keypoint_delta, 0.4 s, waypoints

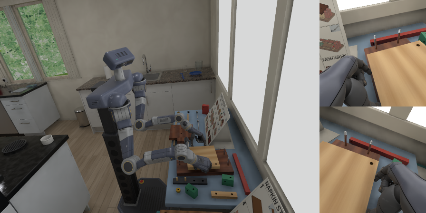R 151 818 801, 3 94 35, 99 2 -15, 43, tips 5 8 124, 12 87 125, 6 44 73, -10 40 65, -21 39 59. L 165 818 995, -3 88 -47, -100 -2 3, 44, tips 6 -7 124, 12 -88 125, 6 -43 72, -10 -40 64, -21 -39 58. Base. Camera 887, -6 43 90, 99 13 0

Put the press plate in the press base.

R500512509504498501495498504t509500501i503498501m500500500r500500501l500500501 L499510492502498499492498497t510501501i503503501m500500500r500500500l500500500 B500500500
